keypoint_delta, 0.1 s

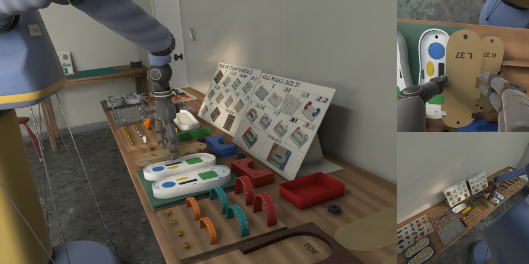R -138 419 1105, 0 100 -1, -35 1 94, 68, tips 0 -43 180, 15 46 182, -15 49 181. Base. Camera 474, -3 32 95, 100 9 0

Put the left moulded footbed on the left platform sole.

R511501472493500515503499488t500507499i500495500m500495500 B500500500
